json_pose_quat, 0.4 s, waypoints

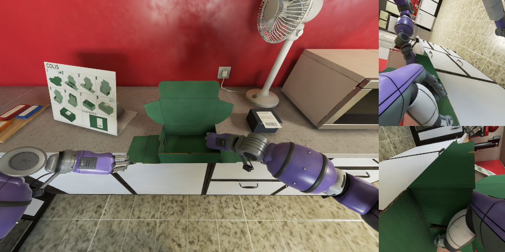R 497 -111 908, 72 -6 -69, 7 100 -1, 0, tips 13 33 125, 20 45 124, 4 48 123, -13 48 122. L 357 268 943, 53 -9 -84, 12 99 -3, 36, tips 15 -21 124, 21 -72 126, 4 -72 125, -12 -72 122. Base. Head 0 46. Camera 131 1 1386, 69 0 -72, 0 -100 0
{"right": {"position": [0.497, -0.111, 0.908], "rotation": [0.396, 0.030, 0.918, -0.021], "gripper": 0.000, "thumb": [0.013, 0.033, 0.125], "index": [0.020, 0.045, 0.124], "middle": [0.004, 0.048, 0.123], "ring": [-0.013, 0.048, 0.122]}, "left": {"position": [0.357, 0.268, 0.943], "rotation": [0.281, 0.056, 0.958, -0.032], "gripper": 0.036, "thumb": [0.015, -0.021, 0.124], "index": [0.021, -0.072, 0.126], "middle": [0.004, -0.072, 0.125], "ring": [-0.012, -0.072, 0.122]}, "base": [0.000, 0.000, 0.000], "head": [0.000, 0.805]}

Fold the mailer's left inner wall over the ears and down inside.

{"right": {"position": [0.497, -0.115, 0.896], "rotation": [0.399, 0.031, 0.916, -0.027], "thumb": [0.016, 0.052, 0.119], "index": [0.020, 0.039, 0.122], "middle": [0.004, 0.047, 0.123], "ring": [-0.012, 0.046, 0.120]}, "left": {"position": [0.354, 0.278, 0.871], "rotation": [0.370, 0.112, 0.920, -0.060], "gripper": 0.035, "thumb": [0.015, -0.022, 0.124], "middle": [0.004, -0.071, 0.125]}, "base": [0.000, 0.000, 0.001]}
